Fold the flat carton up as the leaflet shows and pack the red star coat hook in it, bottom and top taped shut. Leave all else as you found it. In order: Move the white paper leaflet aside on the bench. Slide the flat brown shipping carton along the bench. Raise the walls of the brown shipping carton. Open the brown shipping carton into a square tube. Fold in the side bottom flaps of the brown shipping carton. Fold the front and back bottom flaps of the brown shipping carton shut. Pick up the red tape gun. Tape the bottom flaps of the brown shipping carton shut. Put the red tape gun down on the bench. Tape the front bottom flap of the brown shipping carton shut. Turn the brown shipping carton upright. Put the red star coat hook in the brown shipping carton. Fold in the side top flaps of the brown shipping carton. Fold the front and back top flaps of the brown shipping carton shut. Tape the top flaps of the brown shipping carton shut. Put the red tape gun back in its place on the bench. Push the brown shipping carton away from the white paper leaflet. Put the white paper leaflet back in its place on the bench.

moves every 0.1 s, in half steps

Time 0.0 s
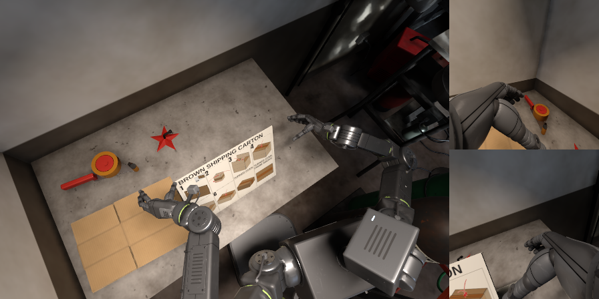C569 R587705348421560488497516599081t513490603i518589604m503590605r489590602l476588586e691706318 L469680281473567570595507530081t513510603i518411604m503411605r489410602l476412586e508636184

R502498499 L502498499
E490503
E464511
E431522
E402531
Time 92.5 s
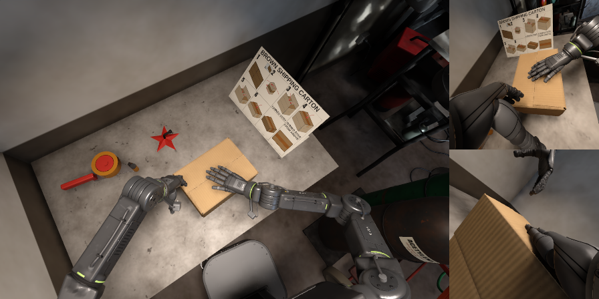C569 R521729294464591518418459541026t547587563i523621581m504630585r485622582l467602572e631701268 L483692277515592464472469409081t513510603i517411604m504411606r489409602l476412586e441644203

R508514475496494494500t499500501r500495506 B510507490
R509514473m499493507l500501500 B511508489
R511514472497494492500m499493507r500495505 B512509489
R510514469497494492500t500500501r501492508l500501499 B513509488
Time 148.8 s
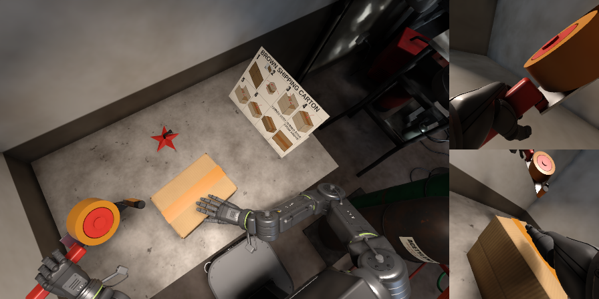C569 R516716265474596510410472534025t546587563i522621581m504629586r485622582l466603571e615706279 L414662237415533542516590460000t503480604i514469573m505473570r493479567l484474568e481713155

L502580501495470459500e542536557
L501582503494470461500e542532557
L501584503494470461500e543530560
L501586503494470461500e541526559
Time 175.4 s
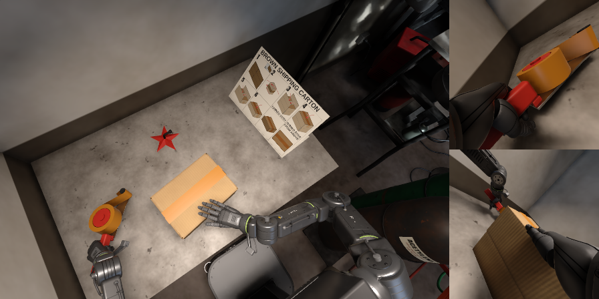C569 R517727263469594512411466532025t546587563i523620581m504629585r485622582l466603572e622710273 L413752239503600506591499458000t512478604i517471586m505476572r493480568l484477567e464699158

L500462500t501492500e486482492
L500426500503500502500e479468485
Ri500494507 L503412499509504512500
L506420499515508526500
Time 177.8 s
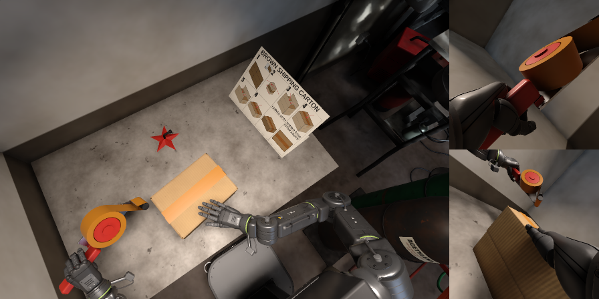C569 R517727263469594512411466532025t546587563i522621581m503629585r485622582l466603572e622710273 L413694239435535567514593465000t513478605i515473581m504475571r495477569l485476567e492717148

Rr500497503 L503420499522522537500e526534599
Rm501478517r500496503 L501418498518522535500e498514579
Rr500497502 L501410498517522537500e473498559
Rr501496503 L499404497515522537500e455486543
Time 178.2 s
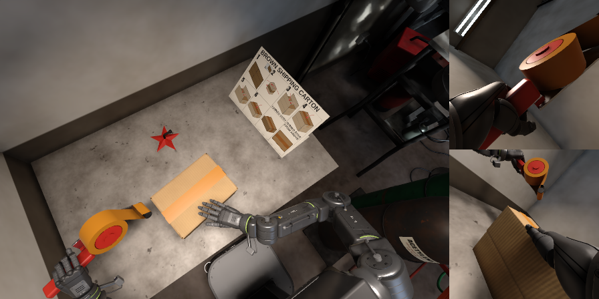C569 R517727263469594512411466532025t546587563i523621581m504629585r485622582l466603572e622710273 L413681239438513578489596475000t512478605i515474580m504475571r495476569l485476567e494721162

Rm501477518r501495504 L502394497512522538500e440474529
L504390493507522538500e433466517
Ri499493507 L519406481502520539500e446470500
Rm500477518r500496504 L534438467499518539500e470480488
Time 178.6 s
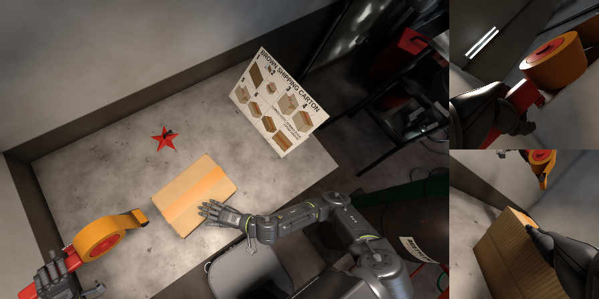C569 R517727263469594512411466532025t546587563i523621581m504629585r486621581l466603572e622710273 L414661238449493586461591484000t512478605i515474580m504475571r495476569l485476567e484716165

Rr500497504 L537502467496516537500e499498490
L527564475494512536500e517510499
Rr500496505 L515608488492508535500e524516508
L507624497492504535500e520512510
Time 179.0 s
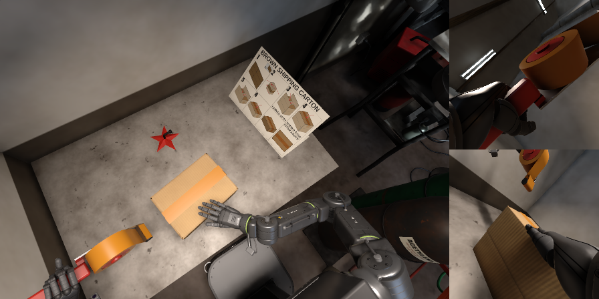C569 R517727263469594512411466532025t546587563i522620581m503629585r485621582l466603572e622710273 L419664233457486589443581485000t512478605i515474580m504475571r495476569l485476567e485717164

Rr500495505 L503594499494502525500e513508506
Ri500494506 L502554501e506504501
R504522500r501496505 Le501502498
Rm501477518r501495506
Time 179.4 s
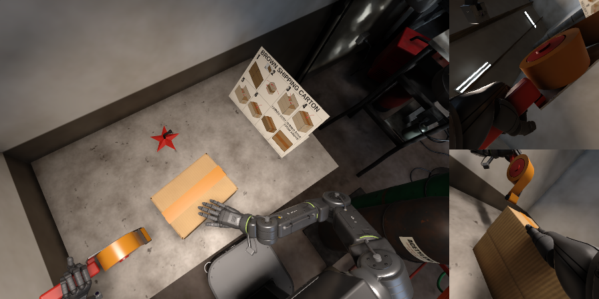C569 R517727263469594512411466532025t546587563i522620581m503629585r485621582l466603572e622710273 L420678233461483590431571484000t512478605i515474580m504475571r495476569l485476567e486718165

Rr501496506
Rr500497504
L502498501498500496500
L502500501
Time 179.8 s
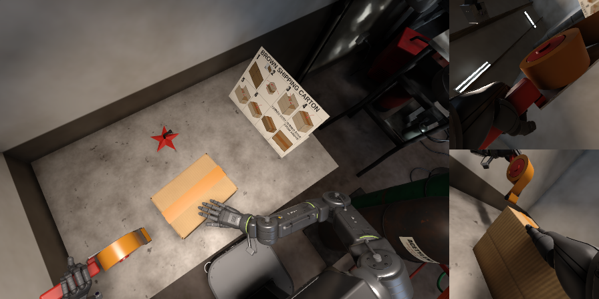C569 R517727263469594513412466532025t546587563i523620581m504629585r485622582l466603572e622711273 L420679233461484590432571483000t512478605i515474580m504475571r495476569l485476567e486718165

L504516505503496488500
L506534509508492476500
Rr500497503 L510550511512488470500
Rr500496504 L511554512514486466500e566528529
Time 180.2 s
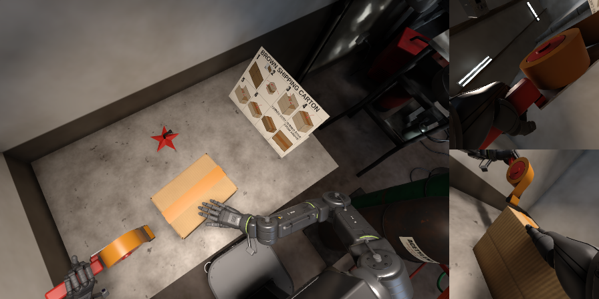C569 R517727263469594513412466532025t546587563i523620581m504629585r485622582l466603572e622711273 L420683234456485589439577483000t512478605i515474580m504475571r495476569l485476567e491720166

Rm500477519r500497503 L517560518517490468500e564526533
Rr500497502 L524564522519494469500e557520526
Rr500497503 L526558523519498474500e544514516
L521546520516500477500e532510508
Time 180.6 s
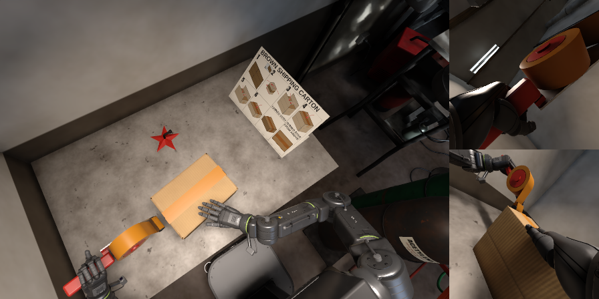C569 R517728263469594512411466532025t546587563i523620581m504629585r485622582l466603572e622710273 L423693236450484585453588489000t512478605i515474580m504475571r495476569l485476567e501724171

Rm500478518r500496504 L514526516520500479500e523506509
Rm500477519 L507512511525500475500e519506512
L504504509529498473500e518504513
L502500508531498472500e518504516
